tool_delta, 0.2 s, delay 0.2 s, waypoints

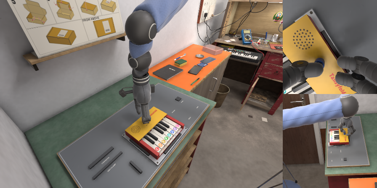R -11 452 437, 1 100 0, -20 0 98, 21, tips 0 -22 158, 15 21 160, -15 20 160. Camera 524, -3 60 80, 100 4 0

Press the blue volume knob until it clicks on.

R501500506500500500501t500500500i500501501m500500500
